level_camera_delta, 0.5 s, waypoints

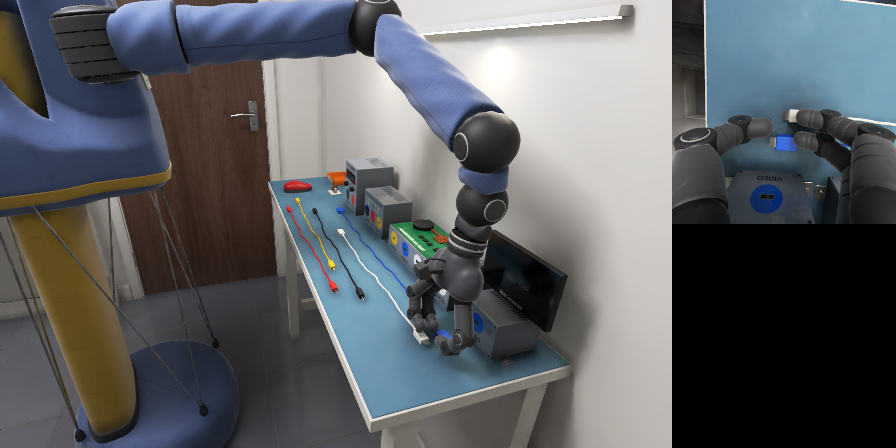R 178 470 530, -20 98 -6, -32 -1 95, 25, tips 0 -25 158, 15 23 160, -15 23 160. Base. Camera 491, 0 42 91, 100 0 0

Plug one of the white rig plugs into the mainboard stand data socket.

R492512497500500499501t500500499i500500500m500501501
